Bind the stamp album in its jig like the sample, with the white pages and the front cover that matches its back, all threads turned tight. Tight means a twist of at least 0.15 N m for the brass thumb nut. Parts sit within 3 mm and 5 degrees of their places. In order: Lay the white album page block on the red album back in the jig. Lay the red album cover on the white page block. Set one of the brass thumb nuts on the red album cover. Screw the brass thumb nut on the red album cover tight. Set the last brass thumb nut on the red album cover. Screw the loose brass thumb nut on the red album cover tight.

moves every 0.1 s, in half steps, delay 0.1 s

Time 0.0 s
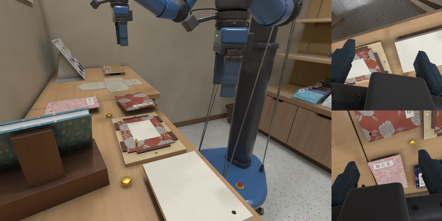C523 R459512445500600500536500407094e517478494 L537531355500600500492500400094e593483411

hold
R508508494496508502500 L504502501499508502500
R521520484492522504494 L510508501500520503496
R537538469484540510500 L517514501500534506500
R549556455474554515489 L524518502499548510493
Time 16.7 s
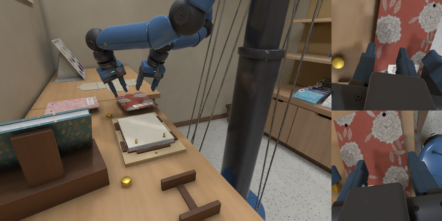C523 R479560450463587532587519546064e547496494 L455560436517592536584467544035e517490385

R493536513500500498500 L497538516
R493542515 L496542518502500500500
R492538511 L495538513
R491528506 L498528512
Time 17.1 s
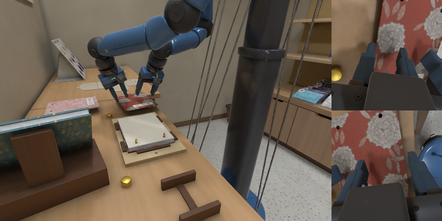C523 R478567452464588532587518546064e548496493 L454568439517592537583467544035e514488387

R489518502 L504518509
R488510498 L511510508
R489502496 L513504507
R491498494 L511500506
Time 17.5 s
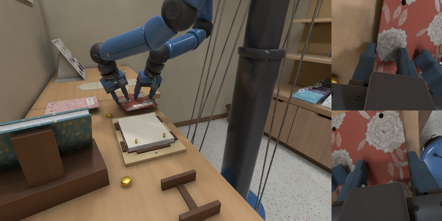C523 R475571453465588533587518546065e547496491 L455571441516592537584468544036e512487389

hold
hold
hold
R493476494 L510478502
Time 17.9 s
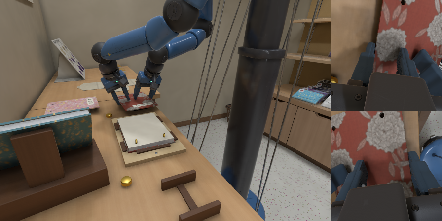C523 R475571453466588533587517546066e546496490 L455571441515592536584469544037e513487389

R493454493497496504500 L511458498501498496500
R491448486497480504500 L516456481501480496500
R490456478497462504500 L524462464501462496500
R490474469497448504500 L530478451503450496500
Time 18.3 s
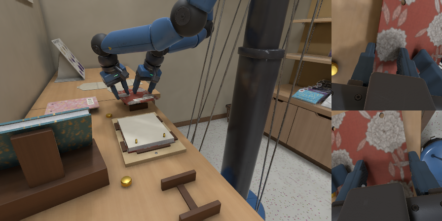C523 R475563452463588529582517554066e548496492 L456563438511592537579469553037e519490386

R489488465497442504500 L534492446502444498500
R487494463497440504500 L536500446502442498500
R486494460497440504500 L535500450503442496500
R485494456495440503500 L536500452503442496500
